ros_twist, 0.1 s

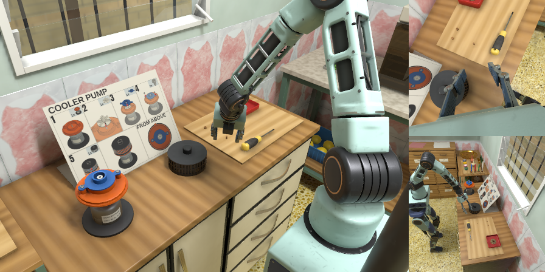R 503 -178 970, 34 -38 -86, -78 -62 -4, 65. Base. Camera -81 547 1637, 56 -59 -59, -71 -70 3

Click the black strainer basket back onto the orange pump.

twist: {linear: {x: 0.028, y: 0.161, z: 0.030}, angular: {x: -0.13, y: -0.23, z: 1.15}}
gripper: {position: 0.065}
cmd_vel: {linear: {x: 0.000, y: 0.000}, angular: {z: 0.00}}
